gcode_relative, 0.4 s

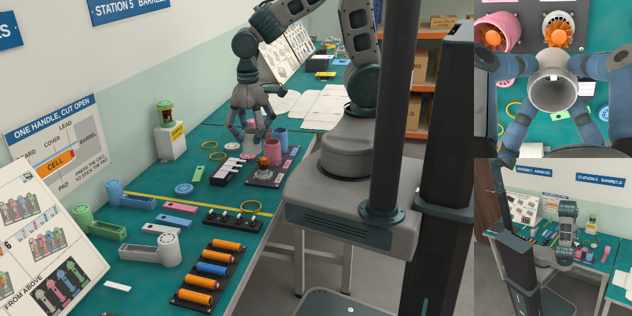R 359 -32 138, 1 0 -100, 57 82 0, 48, tips 0 -33 155, 33 0 156, 0 33 156, -33 0 156. Base. Camera -200 849 592, 51 -73 -45, -84 -54 -8

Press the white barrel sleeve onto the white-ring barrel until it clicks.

G91 G1 X-29.3 Y0.3 Z-5.1 A0.0 B0.0 C0.6 S33.0
